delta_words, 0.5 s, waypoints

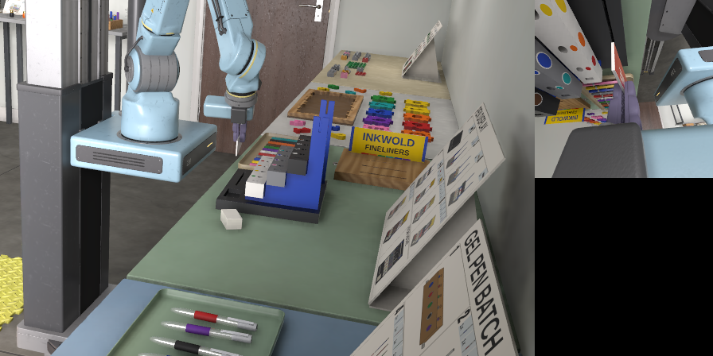R -26 377 1417, 3 94 33, -100 1 7, 2. Base. Camera 494, 3 31 95, 100 -9 0

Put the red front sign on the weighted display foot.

R right 10 down 53 near 17 cw 5 tipleft 1 close 1 B500500500
